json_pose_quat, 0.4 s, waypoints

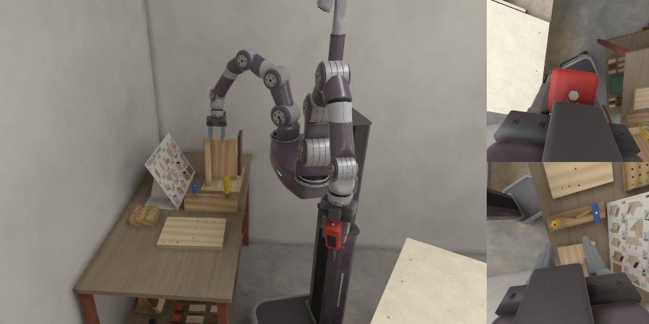R 343 -417 1137, 7 25 -97, 96 -28 0, 50. L 89 473 1193, 0 0 -100, 77 -64 0, 46. Base. Camera 520 1335 1908, -16 -88 -45, -98 18 0
{"right": {"position": [0.343, -0.417, 1.137], "rotation": [0.078, -0.794, -0.593, -0.105], "gripper": 0.050}, "left": {"position": [0.089, 0.473, 1.193], "rotation": [0.001, -0.905, -0.426, -0.003], "gripper": 0.046}, "base": [0.000, 0.000, 0.000]}

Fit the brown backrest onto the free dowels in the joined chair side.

{"right": {"position": [0.343, -0.419, 1.136], "rotation": [0.079, -0.794, -0.593, -0.107]}, "left": {"position": [0.089, 0.471, 1.195], "rotation": [0.003, -0.905, -0.426, -0.005], "gripper": 0.036}, "base": [0.021, 0.041, -0.001]}
